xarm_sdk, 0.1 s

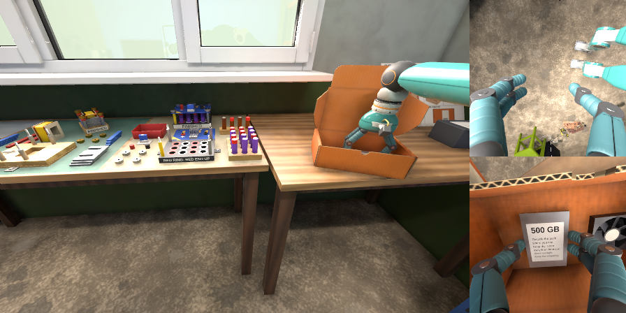R 225 -713 23, 4 -5 -100, 91 41 1, 66, tips 0 -44 146, 12 39 147, -12 39 146. L 355 100 142, 6 -11 -99, -99 -11 -4, 67, tips 0 43 145, 12 -42 146, -12 -41 146. Base. Head -46 30. Camera 170 -65 309, 60 -62 -50, -72 -70 0
right.set_servo_cartesian([224.6, -713.3, 22.5, 179.2, 3.3, 114.3])
right.set_gripper_position(446)
right.move_thumb(0.0, -44.2, 145.8)
right.move_index(11.5, 39.0, 146.9)
right.move_middle(-11.5, 39.1, 146.4)
left.set_servo_cartesian([354.8, 100.5, 141.7, -177.5, -6.5, -83.8])
left.set_gripper_position(453)
left.move_thumb(0.0, 42.9, 145.4)
left.move_index(11.5, -41.7, 146.4)
left.move_middle(-11.5, -41.2, 146.3)
base.move(0.0, 0.0, 0.0)
head.move(-45.8, 30.0)

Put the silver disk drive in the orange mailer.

right.set_servo_cartesian([223.8, -713.6, 20.9, 179.2, 3.4, 114.3])
right.set_gripper_position(459)
right.move_thumb(0.0, -45.8, 145.6)
right.move_index(11.5, 40.7, 146.8)
right.move_middle(-11.5, 40.6, 146.4)
left.set_servo_cartesian([354.6, 100.5, 141.4, -177.5, -6.5, -83.8])
left.set_gripper_position(455)
left.move_thumb(0.0, 43.1, 145.4)
left.move_index(11.5, -42.0, 146.4)
left.move_middle(-11.5, -41.6, 146.3)
base.move(0.0, -0.1, 0.0)
